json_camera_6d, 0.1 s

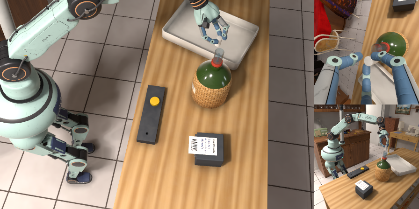R 233 -251 1282, 53 66 54, -68 -5 73, 21, tips 0 -18 147, 16 10 146, -17 9 147. Base. Camera 1381, 0 -49 -87
{"arm": {"position": [0.233, -0.251, 1.282], "rotation": [-0.510, 0.752, -0.418, -0.678, -0.052, 0.733], "gripper": 0.021, "thumb": [0.000, -0.018, 0.147], "index": [0.016, 0.010, 0.146], "middle": [-0.017, 0.009, 0.147]}, "base": [0.000, 0.000, 0.000]}

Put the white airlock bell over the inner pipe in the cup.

{"arm": {"position": [0.237, -0.242, 1.280], "rotation": [-0.510, 0.752, -0.417, -0.677, -0.052, 0.734], "gripper": 0.007, "thumb": [0.000, -0.019, 0.147], "index": [0.010, 0.009, 0.144], "middle": [-0.009, 0.009, 0.145]}, "base": [0.000, 0.000, 0.000]}
